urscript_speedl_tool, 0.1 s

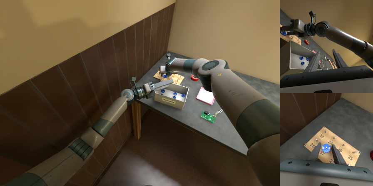R 210 668 820, 2 81 59, 100 0 -3, 47. L 170 510 548, 92 -4 38, 14 -89 -43, 55. Camera 1513, 0 73 68, 100 0 0

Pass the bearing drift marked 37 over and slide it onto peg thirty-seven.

speedl(in_tool([0.011, -0.002, -0.017, 0.00, 0.00, 0.00]), a=5) # right
rq_move(162) # right
speedl(in_tool([-0.001, 0.000, 0.000, 0.00, 0.00, 0.00]), a=5) # left
rq_move(146) # left
